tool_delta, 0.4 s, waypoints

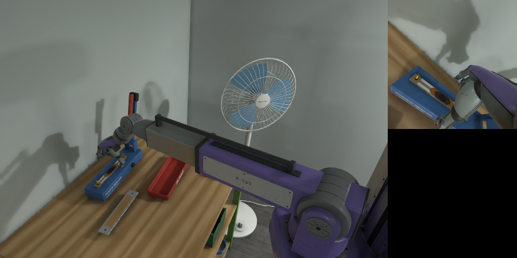R -305 759 879, 0 100 0, -94 0 35, 59, tips 15 -6 122, 16 101 119, 6 36 87, -9 32 78, -19 33 70. Base. Camera 860, 2 56 83, 100 -4 0

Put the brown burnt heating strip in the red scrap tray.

R500500510500500500477t500518488i499486497m500500500r500500499l500500500 B500500500
